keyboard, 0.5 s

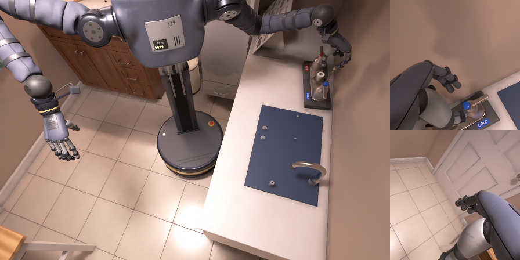R -495 688 351, 0 100 0, 21 0 -98, 96, tips 15 -12 123, 21 106 124, 4 106 125, -13 107 122, -28 104 102. L 515 722 687, 0 100 -10, -97 3 25, 37, tips 15 -20 125, 24 -72 125, 6 -73 125, -10 -40 66, -22 -40 59. Base. Camera 1011, -7 87 48, 100 8 0

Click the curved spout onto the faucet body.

L> a56 f7 s75 e19 x1
